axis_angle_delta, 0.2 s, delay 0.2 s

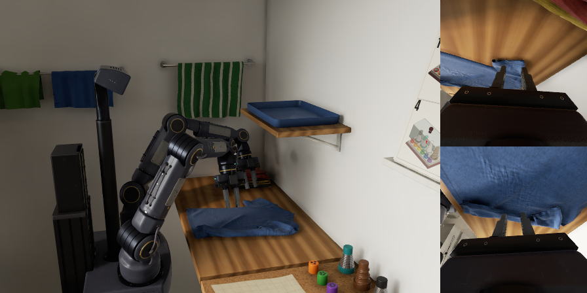R 425 -42 86, 4 -37 -93, 99 15 -1, 29. L 569 190 65, 12 -44 -89, 97 26 0, 33. Base. Camera 62 -1448 729, 21 94 -27, 98 -22 -1

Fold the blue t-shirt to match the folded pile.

right position: 5.6 -2.1 -0.3; rotation: 0.67 0.18 0.72 13.6
left position: 0.0 0.0 0.0
base: 0.0 0.0 0.0
